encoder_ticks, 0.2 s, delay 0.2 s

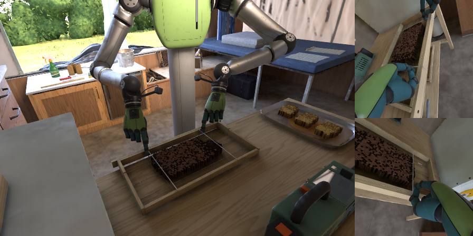R joints 11 36 -31 105 16 -64 35, 504 -227 774, -1 -1 -100, 100 5 -1, 0, tips 33 78 94, 29 109 122, 6 40 64, -10 37 59, -22 38 55. L joints 45 40 -88 113 16 -56 59, 422 60 773, 0 0 -100, -86 51 0, 0, tips 32 -78 94, 28 -108 122, 6 -41 64, -10 -38 59, -22 -37 54. Camera 1136 -144 1233, -86 8 -50, 12 99 -5
2170,2453,1698,3247,2226,1321,2442,0,33,78,94,29,109,122,6,40,64,-10,37,59,-22,38,55,2562,2503,1044,3331,2227,1412,2714,0,32,-78,94,28,-108,122,6,-41,64,-10,-38,59,-22,-37,54

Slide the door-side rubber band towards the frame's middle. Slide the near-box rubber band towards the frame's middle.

2158,2408,1671,3280,2166,1279,2471,0,33,78,94,30,107,123,6,40,64,-10,37,59,-22,37,55,2572,2424,1055,3276,2242,1385,2705,0,33,-78,94,29,-111,120,6,-40,64,-10,-38,58,-22,-37,54
